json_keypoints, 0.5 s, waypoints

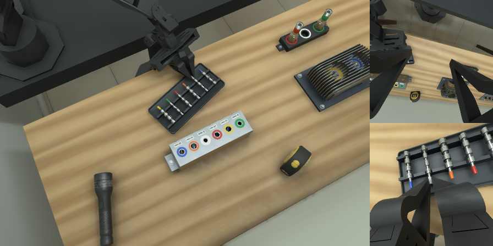R 378 -86 19, 61 21 -77, 32 -95 0, 3. L 287 44 209, 1 2 -100, 0 100 2, 66. Camera 731 -288 747, -30 16 -94, 46 89 1
{"right": {"points": [305.0, -111.1, 111.0, 374.0, -75.2, 18.9, 381.5, -97.3, 18.8]}, "left": {"points": [285.3, 40.7, 328.6, 286.6, 86.6, 209.7, 286.5, 0.6, 207.6]}}

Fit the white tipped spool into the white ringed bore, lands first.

{"right": {"points": [337.7, -123.9, 175.9, 421.4, -87.4, 97.3, 419.9, -105.8, 89.7]}, "left": {"points": [285.2, 40.6, 328.5, 286.5, 86.6, 209.6, 286.5, 0.7, 207.5]}}
